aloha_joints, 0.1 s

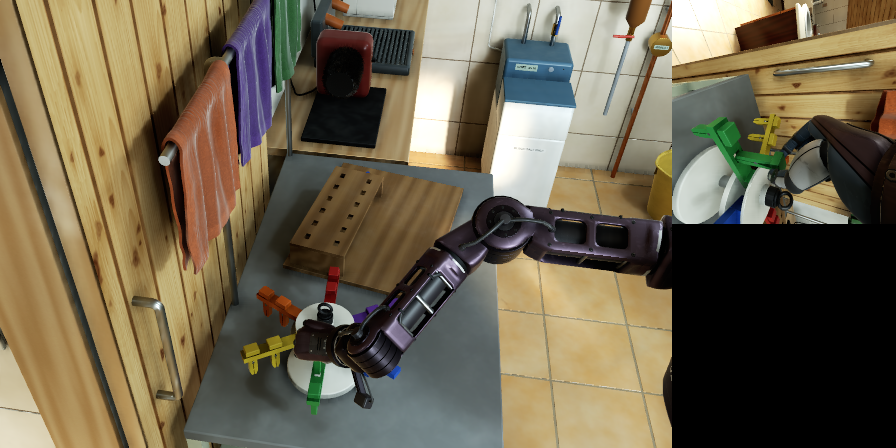R joints 94 8 -121 65 53 -76 58, 650 -111 185, 2 -65 -76, 100 1 1, 8, tips 13 24 104, 13 52 105, 5 37 53, -9 36 47, -18 36 42. Torso joints 753. Base. Camera 535 618 1093, 9 -76 -65, -99 -13 2
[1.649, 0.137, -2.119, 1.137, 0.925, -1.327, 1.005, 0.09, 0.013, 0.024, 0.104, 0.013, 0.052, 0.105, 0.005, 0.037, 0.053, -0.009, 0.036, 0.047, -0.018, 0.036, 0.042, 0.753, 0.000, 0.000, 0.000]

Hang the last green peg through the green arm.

[1.638, 0.136, -2.122, 1.135, 0.916, -1.323, 1.013, 0.00, 0.014, 0.040, 0.099, 0.016, 0.037, 0.100, 0.005, 0.037, 0.053, -0.009, 0.035, 0.047, -0.018, 0.036, 0.042, 0.753, 0.000, 0.000, 0.000]
